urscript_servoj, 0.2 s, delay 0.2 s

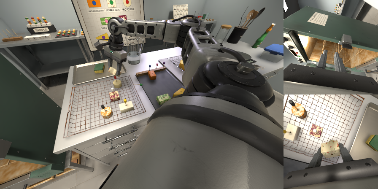R joints 94 67 -92 93 -80 78 -68, 483 -339 140, 15 22 -96, 99 2 16, 50. L joints 7 63 -57 142 124 70 4, 398 215 140, 100 0 0, 0 0 -100, 22. Torso joints 470. Base. Head -54 48. Camera 87 -64 442, 40 -54 -74, -80 -59 0
servoj([1.6447, 1.1763, -1.6111, 1.6186, -1.4046, 1.3655, -1.1823]) # right
rq_move(139) # right
servoj([0.1259, 1.1021, -1.0008, 2.4717, 2.1688, 1.2134, 0.0767]) # left
rq_move(204) # left
set_torso([0.470])
set_base([0.000, 0.000, 0.0000])
set_head([-0.9341, 0.8329])

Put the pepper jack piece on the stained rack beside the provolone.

servoj([1.6950, 0.9556, -1.6852, 1.6256, -1.6639, 1.4631, -1.3180]) # right
rq_move(145) # right
servoj([0.1250, 1.1028, -1.0011, 2.4703, 2.1670, 1.2122, 0.0793]) # left
set_base([0.000, 0.000, 0.0002])
